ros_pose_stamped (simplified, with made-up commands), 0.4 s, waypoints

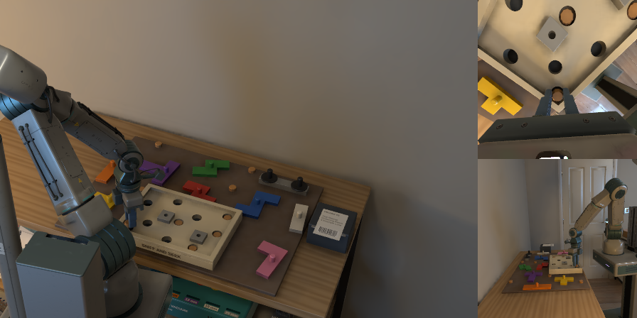R 374 56 71, 0 0 -100, -80 -60 0, 22. Base. Camera -980 -472 1363, 79 14 -59, 21 -98 6
pose: {position: {x: 0.3744, y: 0.0558, z: 0.0707}, orientation: {x: 0.894, y: -0.448, z: 0.001, w: 0.001}}
gripper: {position: 0.0221}
base: {forward: 0.0000, left: 0.0000, turn_left: 0.000}

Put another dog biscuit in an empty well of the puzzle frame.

pose: {position: {x: 0.3739, y: 0.0577, z: 0.0647}, orientation: {x: 0.892, y: -0.453, z: 0.000, w: -0.001}}
gripper: {position: 0.0192}
base: {forward: -0.0001, left: 0.0000, turn_left: 0.001}
